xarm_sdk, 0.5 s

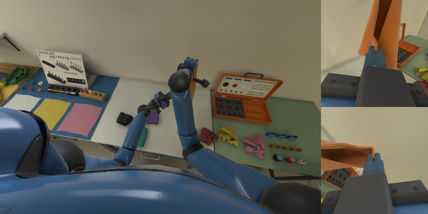R 608 -62 1300, 91 -27 -32, 31 -9 95, 3. L 579 8 1095, 71 -70 1, -70 -71 -9, 3. Base. Head 10 58. Camera 98 12 1688, 52 9 -85, 17 -98 0
right.set_servo_cartesian([608.0, -62.3, 1300.0, 108.6, 0.3, 73.3])
right.set_gripper_position(24)
left.set_servo_cartesian([578.9, 7.6, 1094.9, -82.6, -84.6, -142.2])
left.set_gripper_position(27)
base.move(0.0, 0.0, 0.0)
head.move(10.0, 58.0)

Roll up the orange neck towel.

right.set_servo_cartesian([619.6, -77.9, 1304.8, 109.5, 0.2, 78.5])
right.set_gripper_position(0)
left.set_servo_cartesian([593.7, 14.3, 1115.2, -102.4, -74.9, -123.5])
left.set_gripper_position(24)
base.move(0.0, -0.1, 0.0)
head.move(10.1, 58.0)
